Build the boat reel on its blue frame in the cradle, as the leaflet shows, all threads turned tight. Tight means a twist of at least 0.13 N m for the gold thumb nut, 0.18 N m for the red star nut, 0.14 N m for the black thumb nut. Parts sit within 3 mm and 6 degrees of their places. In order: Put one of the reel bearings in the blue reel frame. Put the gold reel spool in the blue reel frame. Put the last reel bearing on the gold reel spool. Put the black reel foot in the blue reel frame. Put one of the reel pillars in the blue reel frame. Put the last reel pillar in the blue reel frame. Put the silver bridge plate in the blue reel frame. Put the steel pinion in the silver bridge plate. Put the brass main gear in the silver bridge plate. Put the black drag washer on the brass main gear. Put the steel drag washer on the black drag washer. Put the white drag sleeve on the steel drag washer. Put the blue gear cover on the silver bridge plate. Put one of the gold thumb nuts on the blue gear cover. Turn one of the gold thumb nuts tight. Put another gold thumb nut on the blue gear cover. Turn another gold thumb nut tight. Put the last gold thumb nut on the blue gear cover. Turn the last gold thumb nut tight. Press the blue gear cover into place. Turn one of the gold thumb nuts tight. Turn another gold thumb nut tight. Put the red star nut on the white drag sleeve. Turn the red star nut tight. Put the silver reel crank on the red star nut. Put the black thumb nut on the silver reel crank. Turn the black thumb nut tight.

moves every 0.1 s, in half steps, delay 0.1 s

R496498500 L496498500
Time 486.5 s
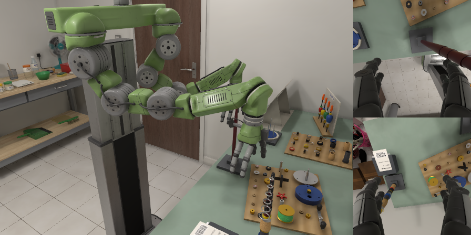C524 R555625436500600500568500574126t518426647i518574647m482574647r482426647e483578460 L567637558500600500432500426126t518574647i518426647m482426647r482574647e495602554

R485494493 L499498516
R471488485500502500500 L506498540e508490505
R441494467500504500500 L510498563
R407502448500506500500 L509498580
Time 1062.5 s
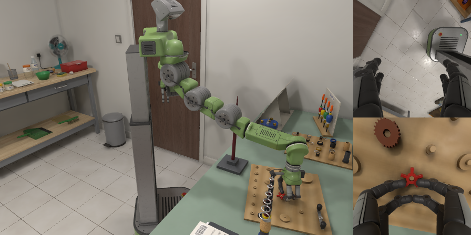C524 R613697474500600500502500600016t518483631i518516631m482507630r482494630e552618519 L472671728500600500506500400126t518574647i518426647m482426647r482574647e488630657

Rt500504498i500493497m500494497r500506497
Rt500504497i500491495m500492495r500508495
Ri500490495m500491495r500509495
hold
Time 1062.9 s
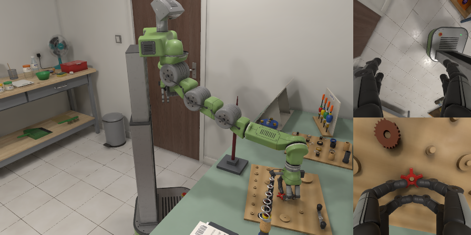C524 R613697474500600500502500600015t518484631i518516631m482506630r482494630e552618518 L472671728500600500506500400126t518574647i518426647m482426647r482574647e488630657

hold
R501482502t500505497i500491496
R497466504
R484446508499498498500
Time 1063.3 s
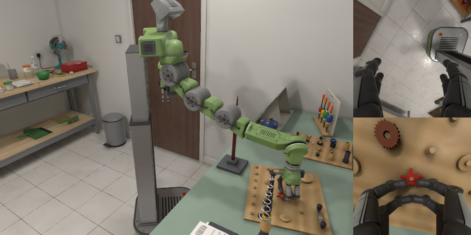C524 R613695474500600500502500600015t518484631i518515630m482506630r482494630e551619519 L472671728500600500506500400126t518574647i518426647m482426647r482574647e488630657

R459440516500496500500
R424442530500494500500
R391450542501494502500e416564547
R367458551501492502500
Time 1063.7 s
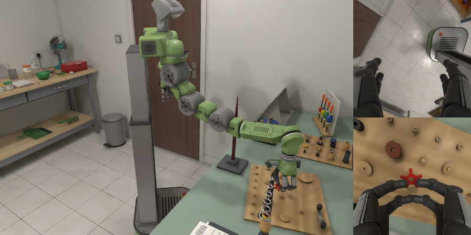C524 R606685477501600499499501600015t518484631i518515630m482506630r482494630e543626524 L472671728500600500506500400126t518574647i518426647m482426647r482574647e488630657

R359460553503490501500
R360462555504490503500
R371464549502492504500
R400478537502494504500
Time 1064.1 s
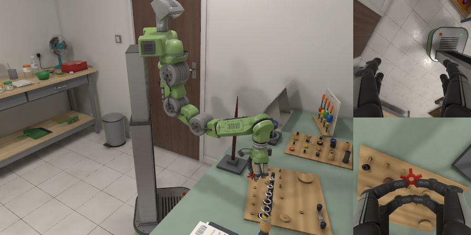C524 R578677487502600499493501600015t518484631i518515630m482506630r482494630e521636537 L472671728500600500506500400126t518574647i518426647m482426647r482574647e488630656

R436494524
R468504511
R488504503i500493497m500493496r500507496
R497502499501498502500t501503498i500496498m500496498r500504498
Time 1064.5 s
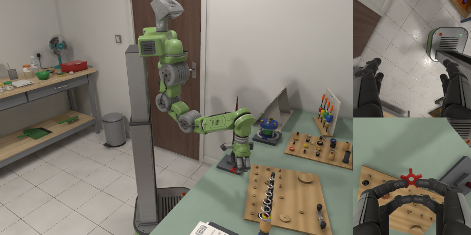C524 R563674492501600499490501600015t518484631i518515630m482506630r482494630e511636544 L472671729500600500506500400126t518574647i518426647m482426647r482574647e488630656

Rt501502498i500497498
hold
hold
Rm500496498
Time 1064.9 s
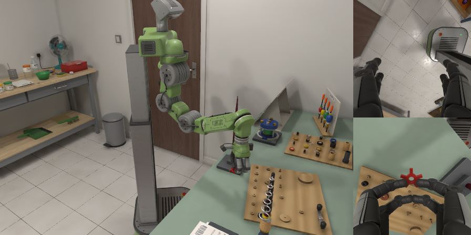C524 R563674492501600500490500599015t519484630i518515630m482506631r482494631e511636544 L472671728500600500506500400126t518574647i518426647m482426647r482574647e488630657

hold
R500500500
hold
R498500501
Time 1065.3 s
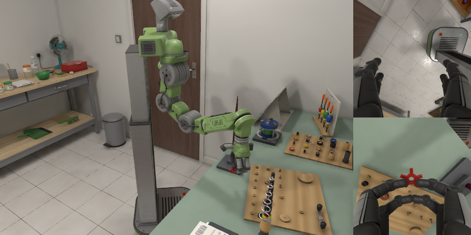C524 R563675492500600500490500599015t519484630i518515630m482506631r482494631e511636544 L472671728500600500506500400126t518574647i518426647m482426647r482574647e488630657

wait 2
B499502499
B497509497
B494520493
B491532489
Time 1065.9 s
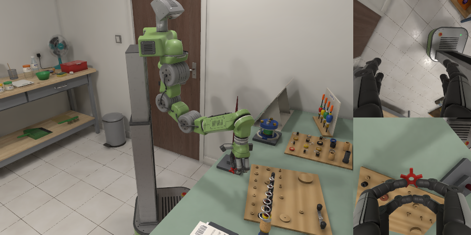C524 R562675493500600500490500600015t519484630i518515630m482506631r482494631e509636547 L472670730500600500505500400126t518574647i518426647m482426647r482574647e487630660

B488543485
B486552483
B484558480
B482562478
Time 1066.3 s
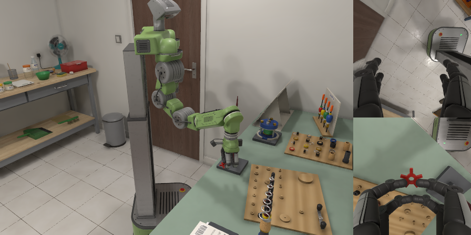C524 R550675508500600500494500600015t519484630i518515630m482506631r482494631e499636566 L471671749500600500501500400126t518574647i518426647m482426647r482574647e483630679

B482565477
B482565478
B483563479
B483559479
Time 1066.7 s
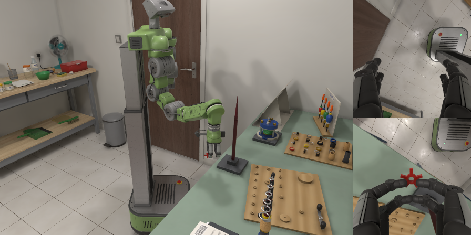C524 R534675530500600500501500600015t519484630i518515630m482506631r482494631e487636590 L471671775500600500494500400126t518574647i518426647m482426647r482574647e478630705

B485552481
Ri501497499 B487544484
Ri501497499 B490535488
Ri501497499 B493525492
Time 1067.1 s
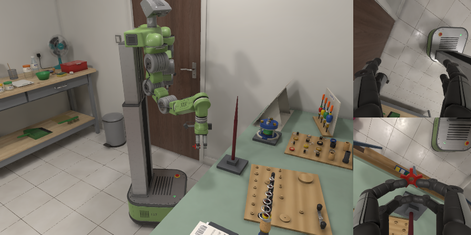C524 R524674547501600499506501600015t519484630i518515630m482506631r482494631e481636605 L472671794500600499490499401126t518574647i518426647m482426647r482574647e477630720

Rt499504499i501495498m500495498r500505498 B497512496
Ri502495498 B503506504
Ri502495498 B513509519
Rt500503499i502495498 B526519537
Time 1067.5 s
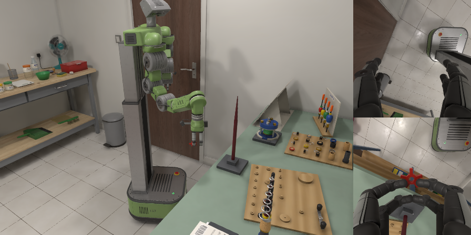C524 R521674552501600499507501600015t518484631i518515631m482506631r482494631e480636612 L473671801500600500489500401126t518574647i518426647m482426647r482574647e476629726

Ri502495497 B536529552
Ri502495497 B543536562
Ri502495498 B545538566
Ri502495498 B543536563
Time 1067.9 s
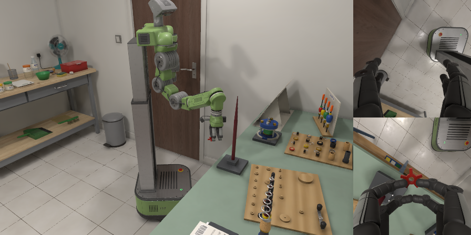C524 R553675571501600500493500600015t518484631i518515630m482506631r482494631e503636626 L471670811500600500502500400126t518574647i518426647m482426647r482574647e484630739

Ri502495498 B536530553
Ri502495498 B526521538
Ri502495498 B513510520
Ri502495498
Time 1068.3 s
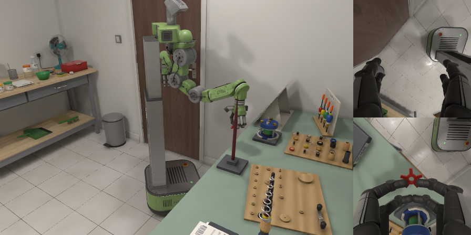C524 R588674603500600499477501597015t518484631i518515631m482506631r482494631e530636648 L468671826500600499518499402126t518574647i518426647m482426647r482574647e493629756

Ri502495498
Ri502495498
Ri502495498
Ri502495498
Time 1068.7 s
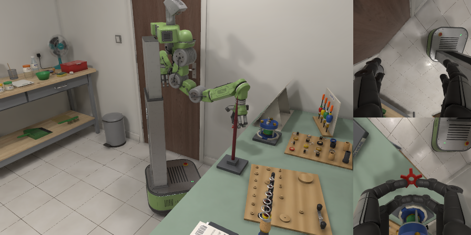C524 R587675602501600500477500597014t518484631i518515631m482506631r482494631e529636647 L466671824500600500519500402126t518574647i518426647m482426647r482574647e492629756

Ri502495498
Ri502495498
Ri502495498
Ri502495498
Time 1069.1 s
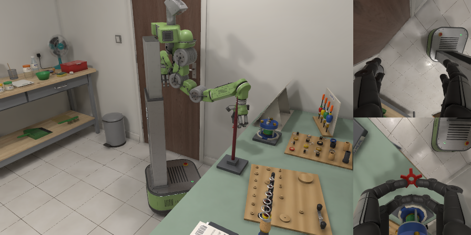C524 R588675603500600499477501597014t518484631i518515631m482506631r482494631e530636647 L468671825500600500519500402126t518574647i518426647m482426647r482574647e492630756

Ri502495497
R503492501500496500500i502495497
R514472504500486500500i502495497
R531454504500468500500t500504498i502495498
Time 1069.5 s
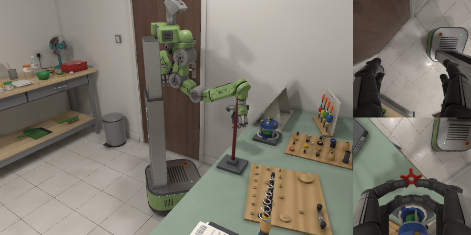C524 R588674602501600500476500597014t518484631i518515631m482506631r482494631e530636647 L467671825500600500519500402126t518574647i518426647m482426647r482574647e492630756

R557450506500444500500i502496498
R578456508500422500500i502496498
R592464509500408500500t500504497i502495497m500494497r500506497
R596466510500404500500i502493497m500493496r500507496
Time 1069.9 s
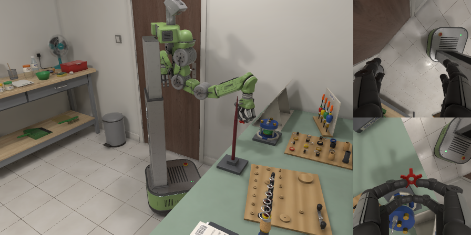C524 R601664604500600500436500577014t518484631i518515631m482506631r482494631e543628642 L467671825500600500519500402126t518574647i518426647m482426647r482574647e492630756

R599468511499402498500t500505497i502492496r500508496
R597470512499402498500i502492496m500492495r500508495
R590480512499406498500t500506497i502491495m500491495r500509495
R579492509499418498500i502490495m500490494r500509494
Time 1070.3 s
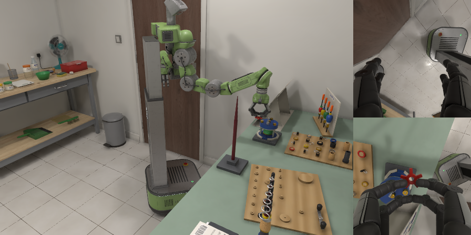C524 R619659606499600500403499525014t518484631i518515631m482506631r482494631e556624639 L468671825500600500519500402126t518574647i518426647m482426647r482574647e492630756

R555508507499440498500i502490495
R534516506499464496500i502491495
R513512502501484496500i502491495
Rt500505497i502493496m500492496r500508496
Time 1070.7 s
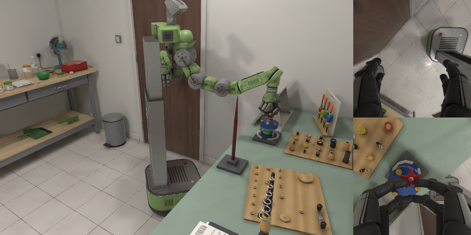C524 R632660608499600500402499480014t518484631i518515631m482506631r482494631e567624637 L468671825500600500519500402126t518574647i518426647m482426647r482574647e492630756

R496498501t500504498i502495498m500495498r500505498
Ri502495498
Ri502495497r500505497
Ri502495497m500495497
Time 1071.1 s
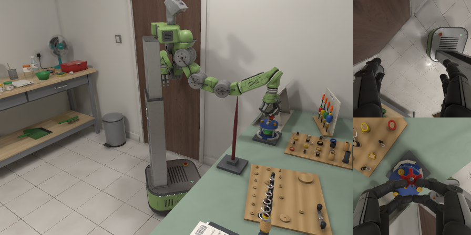C524 R633660608500600500402501478014t518484631i518515631m482506631r482494631e567625637 L467671825500600500519500402126t518574647i518426647m482426647r482574647e492630756

R495500510t501503498i502495497
R489502525498500501500i502495497
R489502531i502495497
R491502528i502495498
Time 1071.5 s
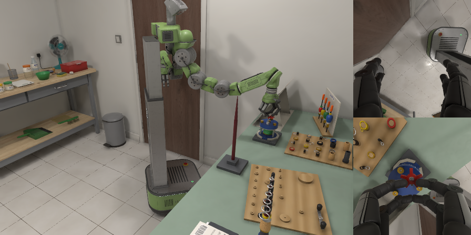C524 R632661610500600500402500478014t519484631i518515631m482506631r482494631e566626638 L468671825500600500519500402126t518574647i518426647m482426647r482574647e492630756

R493510517i502495498
R496522508i502495498
R498532501i502495498
R500532500i502495498
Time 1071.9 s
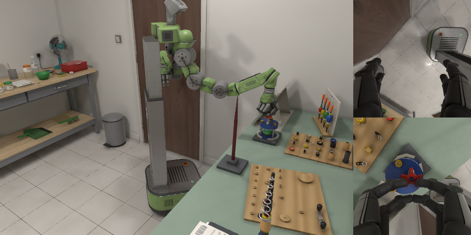C524 R631664614500600499402500478014t519484631i518515631m482506631r482494631e564628641 L467671825500600500519500402126t518574647i518426647m482426647r482574647e492630756

R498526501i502495498
R496518501500500500500i502495497
R496508501i502495497
R496504501i502495498
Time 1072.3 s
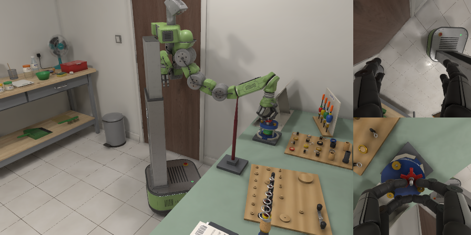C524 R631669613500600500402500478015t519484631i518515631m482506631r482494631e564632641 L468671825500600500519500402126t518574647i518426647m482426647r482574647e492630756

Rt499505498i502494497m500494496r500506496
Ri502494497m500493496r500507496
Rt500506497i502492496m500492495r500508495
R505502503500534500500i502491496m500491495r500509495
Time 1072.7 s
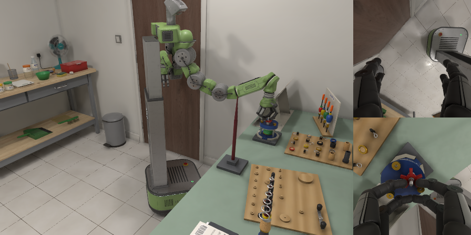C524 R631669613500600499402500478015t518484631i518515630m482506631r482494631e564632641 L467671825500600500519500402126t518574647i518426647m482426647r482574647e492630756

R513502502500580500500t500507497i502491496r500510494
R520500497502610499500i502491496
R521502493502620499500i503491496
R520502489500620500500i503491496
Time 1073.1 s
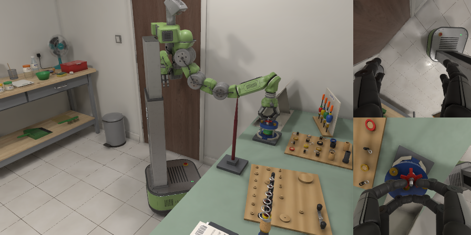C524 R634669613500600499403500524015t518484631i518515631m482506631r482494631e565629641 L467671825500600500519500402126t518574647i518426647m482426647r482574647e492630756

R516502484500620500500i503491496
R513502481500620500500i503491496
R508502478500620500500i503491496
R503502476499620498500i503490496
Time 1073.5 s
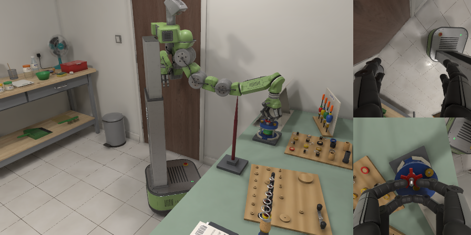C524 R638669610499600500455500589015t518485631i518515631m482506631r482494631e568623639 L467671825500600500519500402126t518574647i518426647m482426647r482574647e492630756

R498502475499620498500i503490496
R492502475499620498500i503490496
R488502477500620500500i503490496
R482502479500620500500i503490496
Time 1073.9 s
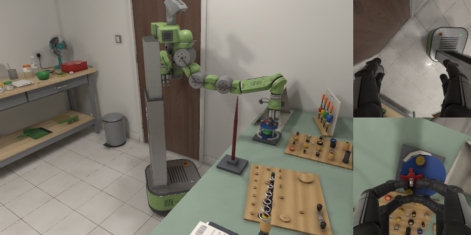C524 R638669605500600500548500588015t518485631i518515631m482506631r482495631e568617636 L467671825500600500519500402126t518574647i518426647m482426647r482574647e492630756

R479502482499618498500i503490496
R475502487499620498500i503490495
R473502490500620500500i503490496
R472502497501620502500i503490495
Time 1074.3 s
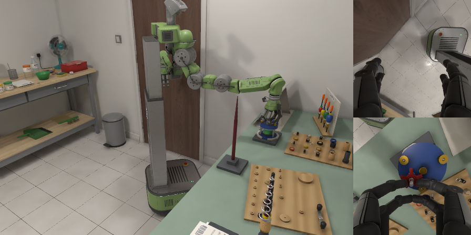C524 R635669602500600500595500532015t518485631i518515631m482506631r482495631e565615636 L467671825500600500519500402126t518574647i518426647m482426647r482574647e492630756

R471502501501620502500i503490495
R473502507500620500500i503490495
R474502511498620501500i503490495e478500511
R478502516501620502500i503490495e481508513
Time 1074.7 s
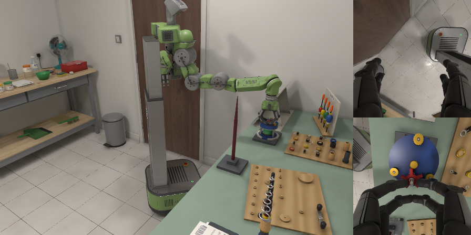C524 R629670603501600500580500440014t518485631i518515631m482506631r482495631e560613638 L467671825500600500519500402126t518574647i518426647m482426647r482574647e492630756

R481502519501620502500i503490495e485510513
R486502522501620502500i503490495e488506515
R491502524501620502500i503490495e492502513
R496502525500620500500i503490495e496498512 Le500502500
